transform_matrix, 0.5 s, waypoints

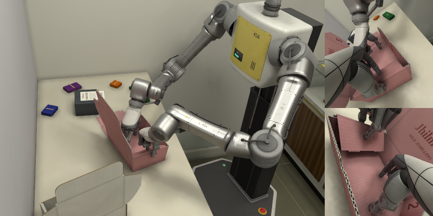R 622 -49 18, 2 -1 -100, 72 70 1, 49, tips 11 5 134, 16 93 135, 7 47 78, -11 44 70. L 603 99 72, -1 -1 -100, -11 99 -1, 14, tips 15 -30 134, 18 -73 134, 7 -47 73, -11 -44 65. Base. Camera 1066 1034 1037, -39 -72 -58, -90 43 7
right matrix: -0.696 0.718 0.017 0.622 0.718 0.696 -0.008 -0.049 -0.018 0.007 -1.000 0.018; gripper: 0.049; thumb: 0.011 0.005 0.134; index: 0.016 0.093 0.135; middle: 0.007 0.047 0.078; ring: -0.011 0.044 0.070
left matrix: -0.994 -0.111 -0.008 0.603 -0.111 0.994 -0.006 0.099 0.009 -0.005 -1.000 0.072; gripper: 0.014; thumb: 0.015 -0.030 0.134; index: 0.018 -0.073 0.134; middle: 0.007 -0.047 0.073; ring: -0.011 -0.044 0.065
base: 0.000 0.000 0.000

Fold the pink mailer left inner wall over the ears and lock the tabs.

right matrix: -0.694 0.720 0.008 0.620 0.720 0.694 -0.006 -0.049 -0.010 0.001 -1.000 0.039; gripper: 0.051; index: 0.016 0.097 0.135; middle: 0.007 0.047 0.080; ring: -0.011 0.044 0.071
left matrix: -0.986 -0.118 -0.119 0.606 -0.120 0.993 0.016 0.099 0.116 0.030 -0.993 0.068; gripper: 0.016; thumb: 0.015 -0.031 0.133; index: 0.017 -0.079 0.135; middle: 0.007 -0.048 0.072; ring: -0.011 -0.045 0.063
